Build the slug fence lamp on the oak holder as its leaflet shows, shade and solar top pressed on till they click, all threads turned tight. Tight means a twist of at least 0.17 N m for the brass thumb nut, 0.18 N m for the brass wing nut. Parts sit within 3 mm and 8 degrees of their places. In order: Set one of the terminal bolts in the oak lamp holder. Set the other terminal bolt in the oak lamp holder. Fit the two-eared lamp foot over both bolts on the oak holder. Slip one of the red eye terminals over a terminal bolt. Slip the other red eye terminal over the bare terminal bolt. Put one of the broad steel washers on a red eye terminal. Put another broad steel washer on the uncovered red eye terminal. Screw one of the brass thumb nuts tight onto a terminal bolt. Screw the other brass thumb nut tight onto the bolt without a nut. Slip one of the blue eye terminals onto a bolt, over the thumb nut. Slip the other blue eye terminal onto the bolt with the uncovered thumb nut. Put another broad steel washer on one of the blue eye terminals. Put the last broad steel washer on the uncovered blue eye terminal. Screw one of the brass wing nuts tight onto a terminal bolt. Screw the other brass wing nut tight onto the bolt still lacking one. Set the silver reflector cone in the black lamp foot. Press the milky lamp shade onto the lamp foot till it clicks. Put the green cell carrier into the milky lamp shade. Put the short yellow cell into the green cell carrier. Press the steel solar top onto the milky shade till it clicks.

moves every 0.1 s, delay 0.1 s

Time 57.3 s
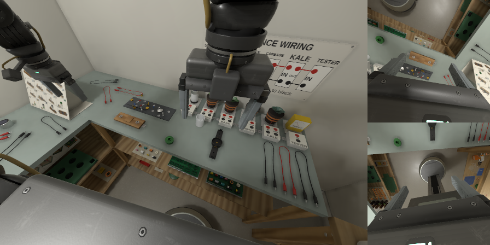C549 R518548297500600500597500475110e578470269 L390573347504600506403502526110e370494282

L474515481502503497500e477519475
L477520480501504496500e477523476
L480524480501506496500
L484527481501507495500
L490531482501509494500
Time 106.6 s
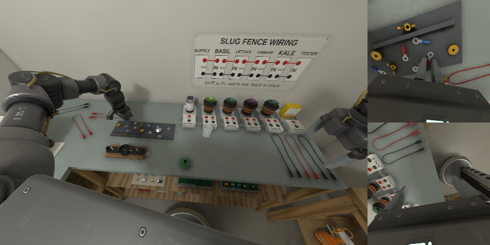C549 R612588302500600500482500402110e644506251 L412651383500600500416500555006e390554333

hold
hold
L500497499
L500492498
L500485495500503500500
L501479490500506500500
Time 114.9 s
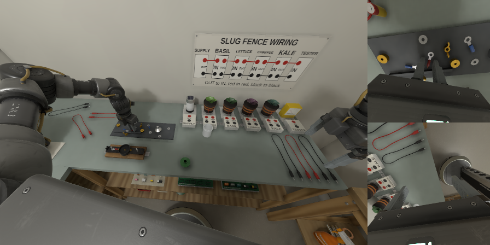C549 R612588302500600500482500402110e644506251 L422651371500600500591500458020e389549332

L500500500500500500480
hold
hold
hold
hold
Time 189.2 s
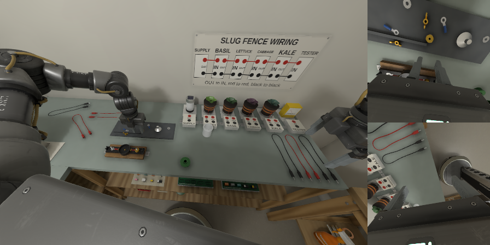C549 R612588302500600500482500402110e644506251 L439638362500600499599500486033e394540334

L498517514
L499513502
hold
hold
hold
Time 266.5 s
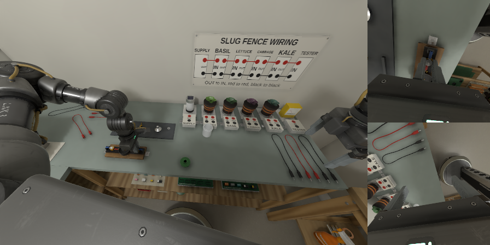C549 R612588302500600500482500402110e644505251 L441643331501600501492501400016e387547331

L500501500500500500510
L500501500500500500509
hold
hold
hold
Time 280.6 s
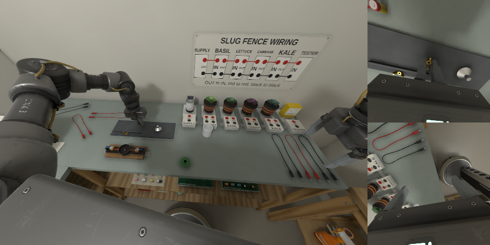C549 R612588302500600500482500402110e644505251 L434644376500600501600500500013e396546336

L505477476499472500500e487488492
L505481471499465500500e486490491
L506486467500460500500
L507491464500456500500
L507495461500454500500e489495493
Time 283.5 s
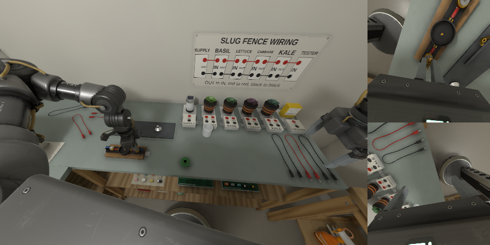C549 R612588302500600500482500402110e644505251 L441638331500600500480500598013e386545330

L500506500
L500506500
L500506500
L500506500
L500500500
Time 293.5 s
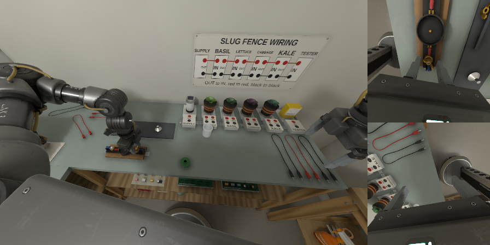C549 R612588302500600500482500402110e644505251 L441641331500600500504500600040e386548330

L500500500500531500500e500498500
L500500500500557500500
L500499500500564500500
L500499500500564500500e500499500
L500499500500563500500
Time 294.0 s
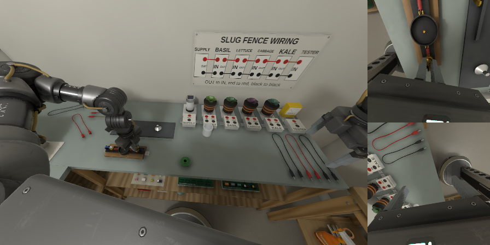C549 R612587302500600500482500402110e644504251 L441640331500600500563500578012e386546330

L500499500500564500500
L500499500500564500500e500498500
L500499500500564500500
L500499500500563500500
L500499500500563500500e500499500
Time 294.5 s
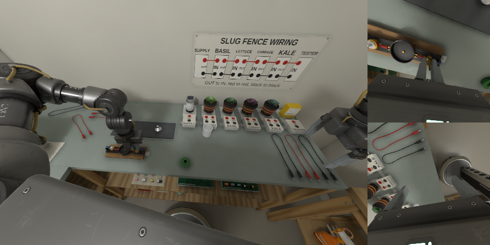C549 R612588302500600500482500402110e644505251 L441641331500600500598500478012e386547330

L500500500501563500500
L500500500501564500500
L500499500500556500528e500498500
L500499500500515500500
L500499500500469500500
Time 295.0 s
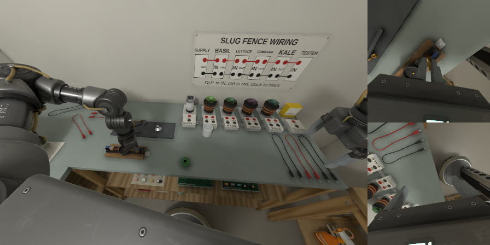C549 R612588302500600500482500402110e644505251 L441641331500600500534500406013e386546330

L500499500500443500500
L500500499500436500500e502499501
L500500500500437500500
L500500500500436500500
L500500500500436500500e502499501
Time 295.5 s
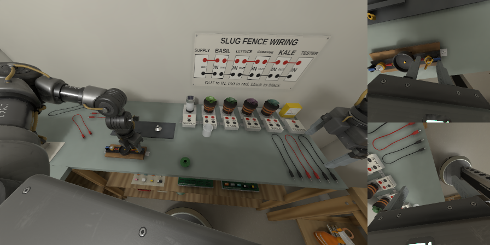C549 R612588302500600500482500402110e644505251 L441641331500600500597500475040e386547330

L500500500500436500500
L500500500500436500500
L499500499500436500500
L500500500500436500500e500500500
L500500500500436500500
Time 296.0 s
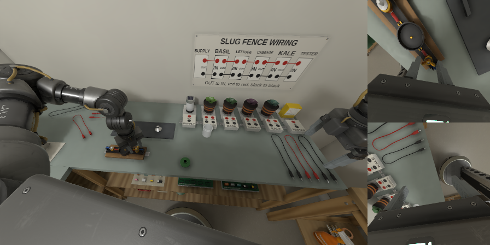C549 R612589302500600500482500402110e644506251 L441641331500600500564500577040e386548330

L500500500500436500500e502497501
L501499500500440500500
L500500500500461500500
hold
hold
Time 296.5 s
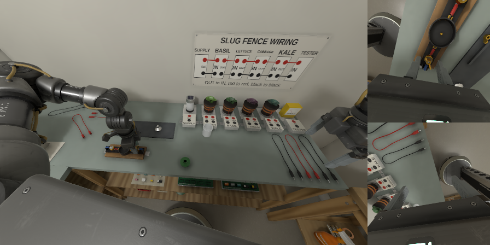C549 R612588302500600500482500402110e644505251 L441641331499600500480500598040e386547330

hold
L500500499500525500460
L501500499500549500500
L500500500500562500500e501500500
L500499500500563500500
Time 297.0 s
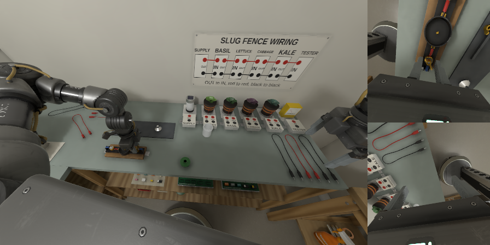C549 R612588302500600500482500402110e644505251 L441641331500600500522500597016e386547330

L500499500500564500500
L500499500500564500500e501498500
L500500500500564500500
L500500500500564500500
L500499500500565500500e501499500
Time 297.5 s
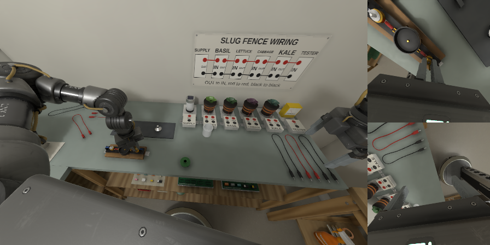C549 R612588302500600500482500402110e644505251 L441641331500600500597500523012e386547330

L500499500500564500500
L500499500500564500500
L500500500500564500500e500499500
L500500500500564500500
L500499500500555500528
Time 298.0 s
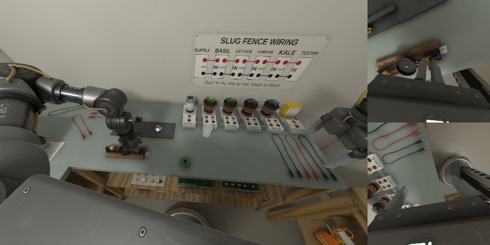C549 R612588302500600500482500402110e644505251 L441641331500600500563500423012e386546330

L500499500500515500500
L500499500500469500500
L500500500500443500500e502497501
L500500500500436500500
L500500500500437500500
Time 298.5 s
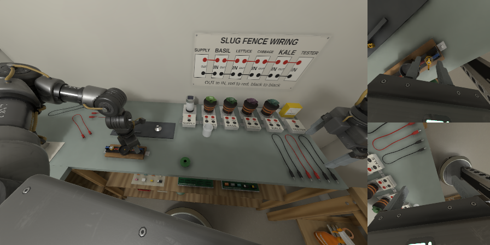C549 R612588302500600500482500402110e644505251 L441641331500600500577500436040e386547330

L500500499500436500500
L500500500500436500500e500499500
L500500500500436500500
L500500500500436500500
L500499500500436500500
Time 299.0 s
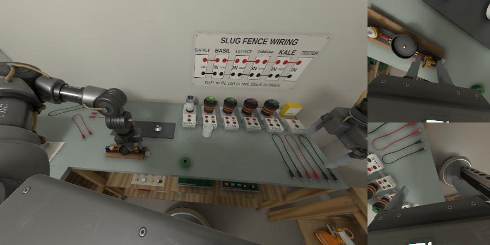C549 R612587302500600500482500402110e644505251 L441640331500600500591500541040e386547330

L500500500500436500500e502499501
L500500500500436500500
L500500500500436500500
L500500499499445500460
L500500500500486500500e502498501
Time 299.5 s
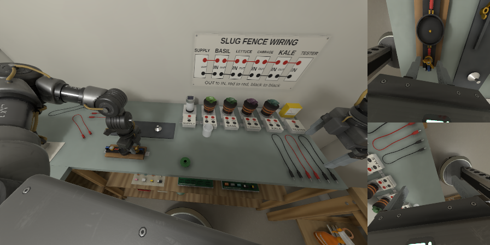C549 R612588302500600500482500402110e644505251 L441641331500600500504500600040e386548330

L500500500500531500500
L500500500500558500500
L500500500500564500500
L500500500500564500500e500498500
L500500500500564500500
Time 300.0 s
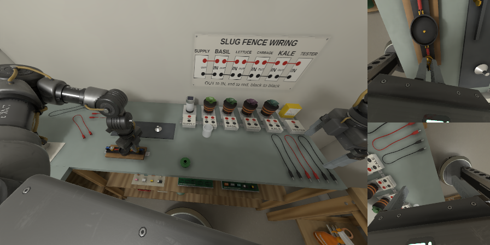C549 R612589302500600500482500402110e644506251 L441642331500600500562500578012e386548330

L500500500500564500500
L500500500500564500500
L500500500500564500500e502497501
L500500500501563500500
L500500500501563500500
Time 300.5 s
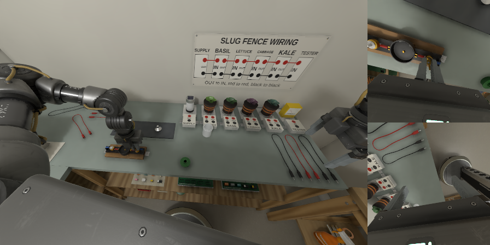C549 R612588302500600500482500402110e644505251 L441641331500600500598500478012e386547330

L500500500500564500500
L500500500500564500500e501500500
L500500500500556500528
L500500500500515500500
L500499500500469500500
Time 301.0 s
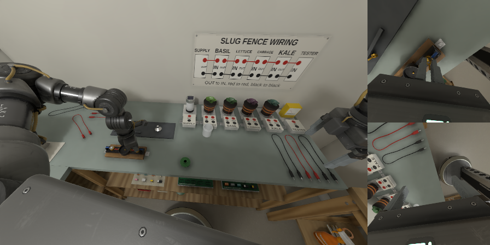C549 R612588302500600500482500402110e644505251 L441641331500600500534500406012e386547330

L500499500500442500500e501498500
L500500500500436500500
L500500500500437500500
L500500500500437501500e502499502
L500500500500436501500
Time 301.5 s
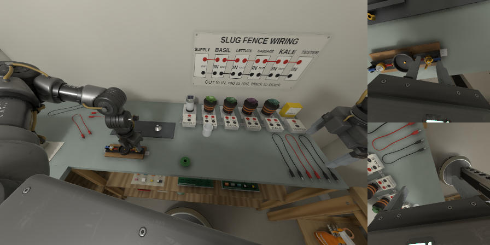C549 R612587302500600500482500402110e644505251 L441640331500600500597500475040e386546330

L500500500500436500500
L500500500500436500500e500499500
L500500500500436500500
L500500500500436500500
L500500499500436500500
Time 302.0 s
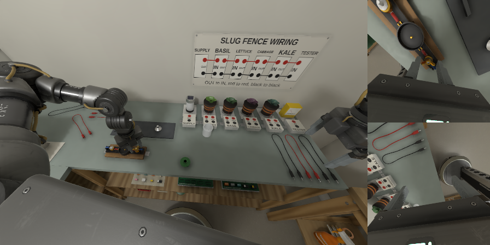C549 R612588302500600500482500402110e644505251 L441641331500600500564500577040e386547330

L500500500500437500500e500499500
L500500500500440500500
L500500500500460500500
hold
L500499500500497500500
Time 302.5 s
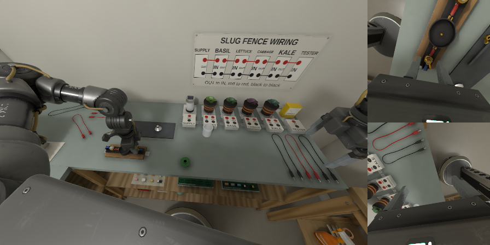C549 R612588302500600500482500402110e644505251 L441641331500600500480500598040e386547330

hold
hold
L500500500500525500460
L500500500500550500500e502497501
L500500500500562500500
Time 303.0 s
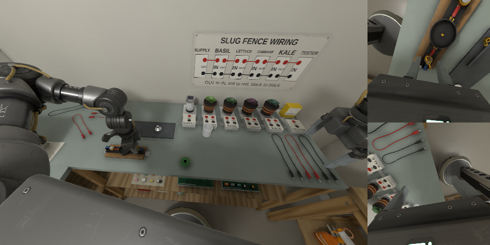C549 R612588302500600500482500402110e644505251 L441641331500600500501500600035e386547330

L500500500500563500500
L500501500500563500500
L500501500500564500500
L500501500500564500500e500500500
L500501500500564500500
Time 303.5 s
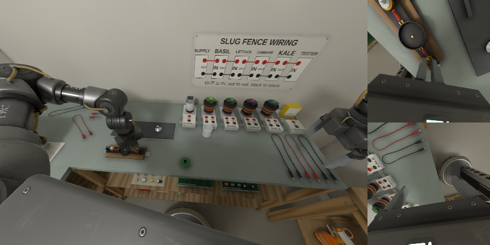C549 R612588302500600500482500402110e644506251 L441641331500600500590500544012e386548330

L500501500500564500500e502498501
L500501500500564500500
L500501500500564500500
L500501500500564500500
L500501500500565500500e500499500
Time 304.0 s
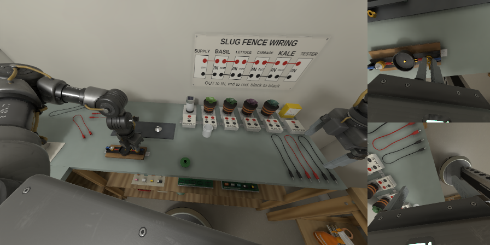C549 R612589302500600500482500402110e644506252 L441641331500600500579500439012e386548330

L500501500500557500528
L500500500500515500500
L500500500500468500500
L500500500500443500500e500499500
L500500500500437500500
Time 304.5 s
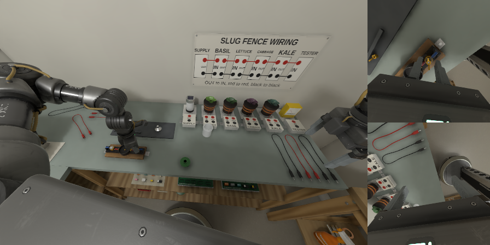C549 R612588302500600500482500402110e644505251 L441641331500600500561500421040e386547330

L500499500500437500500
L500499500500436500500e501500500
L500500500500436500500
L500500500500436500500e503497501
L500500500500436500500
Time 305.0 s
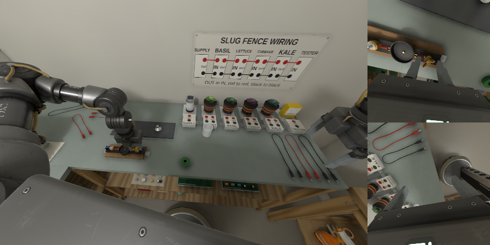C549 R612588302500600500482500402110e644505251 L441641331500600500598500520040e386547330

L500500500500436500500
L500500499500437500500
L499500500500437500500
L500500500500437500500e502497501
L500500500500444500460
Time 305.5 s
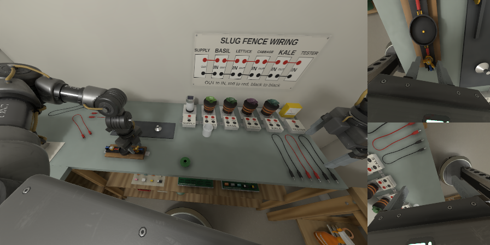C549 R612588302500600500482500402110e644505251 L441641331500600500526500597040e386547330

L501499500500485500500
L500500500500532500500
L500500500500558500500
L499500500500563501500e501499501
L500500500500564500500
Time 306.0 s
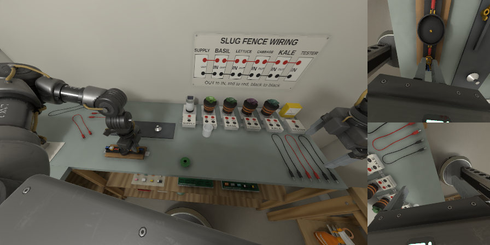C549 R612588302500600500482500402110e644505251 L441641331500600500543500590012e386547330

L500500500500564500500
L500500500500564500500e500500500
L500500500500565500500
L500500500500563500500e502497501
L500500500501563500500
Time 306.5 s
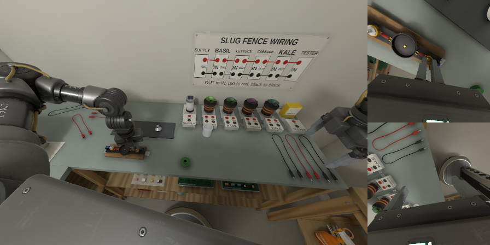C549 R612588302500600500482500402110e644505251 L441640331500600500600500501012e386547330

L500500500501564500500
L500500500500564500500
L500500500500565500500e500499500
L500500501500556500528
L500500500500515500500
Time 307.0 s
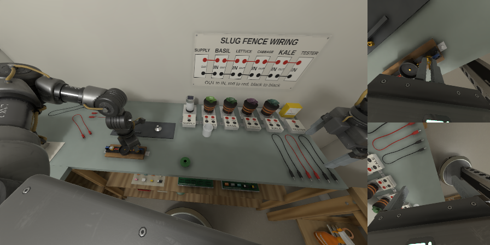C549 R612588302500600500482500402110e644505251 L441641331500600500545500411012e386547330

L500500500500468500500
L500500500500442500500e500499500
L500499500500437500500
L500499500500437500500
L500500500500436500500e500499500
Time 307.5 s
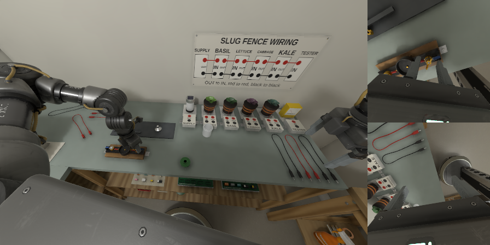C549 R612588302500600500482500402110e644505251 L441641331500600500589500455040e386547330

L500500500500436500500
L500500500500436500500
L500500499500436500500e502498501
L500500500500436500500
L500500500500436500500
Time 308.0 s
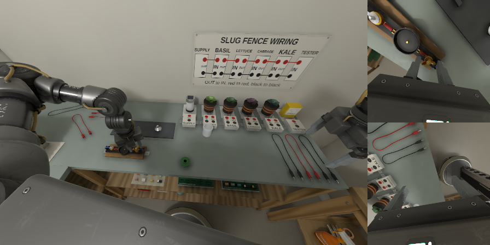C549 R612588302500600500482500402110e644505251 L441641331500600500580500560040e386546330

L500500500499436500500
L500500500500436500500
L500500500500440500500e502498501
L500500499500461500500
L500500500500484500500
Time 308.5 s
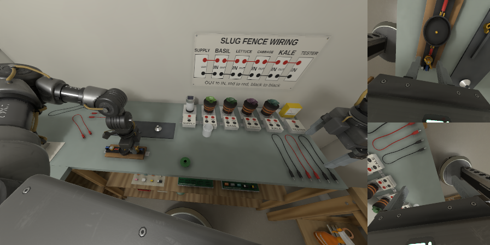C549 R612588302500600500482500402110e644505251 L441642331500600500486500599040e386547330

hold
hold
hold
L500499500500525500460
L500499500500550500500
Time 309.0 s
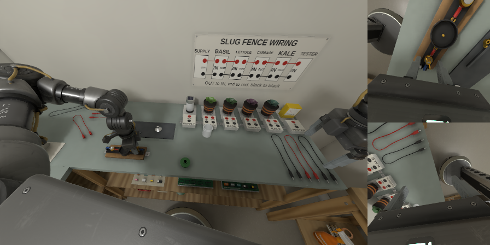C549 R612589302500600500482500402110e644506251 L441642331500600500490500600040e386548330

L500500500500562500500
L500500500500563500500e501500500
L500500500500564500500
L500500500500564500500
L500500500500564500500e500498500
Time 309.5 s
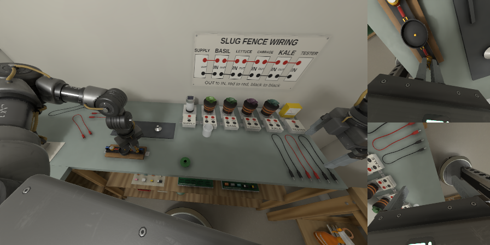C549 R612588302500600500482500402110e644505251 L441641331500600500584500554012e386547330

L500500500500564500500
L500500500501565500500
L500500500501564500500e500499500
L500500500500564500500
L500500500500563500500
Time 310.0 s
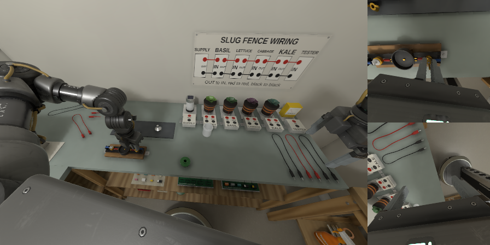C549 R612587302500600500482500402110e644505251 L441640331500600500585500448012e386546330

L500500500500564500500e500500500
L500500500500556500528
L500500500500515500500
L500500500500469500500
L500500500500442500500e500498500
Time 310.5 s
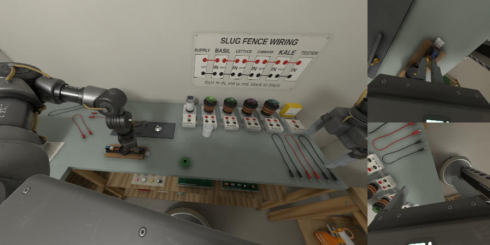C549 R612588302500600500482500402110e644505251 L441641331500600500552500415026e386547330

L500499500500436500500
L500499500500436500500
L500500500500437500500
L500500500500437500500e502498501
L500500500500436500500
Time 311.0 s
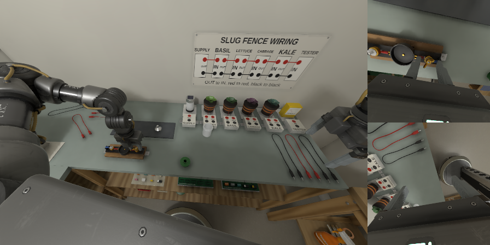C549 R612587302500600500482500402110e644505251 L441640331500600500600500509040e386547330

L500500500500437500500
L500501499500436500500
L500499500500436500500e503498501
L500499500500437500500
L500500500500436500500
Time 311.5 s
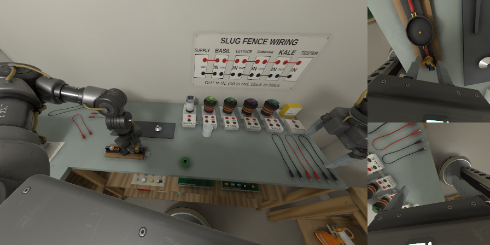C549 R612588302500600500482500402110e644505251 L441641331500600500536500593040e386546330

L500500499499444500460
L500500500499485500500
L500500500500531500500e502498501
L500500500500558500500
L500500500500564500500
